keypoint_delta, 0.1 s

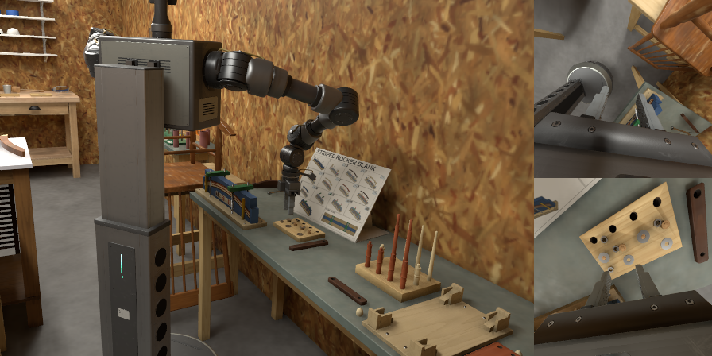R 112 582 1656, 0 100 0, 27 0 -96, 44. L -475 359 2012, 0 100 0, 66 0 75, 48. Base. Camera 667, 1 27 96, 100 -5 0

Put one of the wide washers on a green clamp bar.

R501518488 L500500500 B500500500
